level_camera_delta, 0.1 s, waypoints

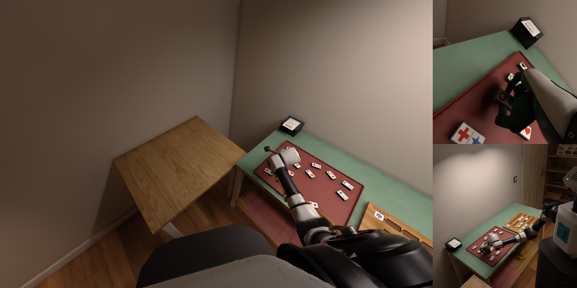R 364 715 478, 0 100 0, 50 0 87, 13, tips 17 27 106, 18 66 108, 6 45 63, -10 41 57, -22 41 52. Base. Camera 744, 0 75 66, 100 0 0

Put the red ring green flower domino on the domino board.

R517485494500492500487t500505498i501494498m500500500r501499501l500501499
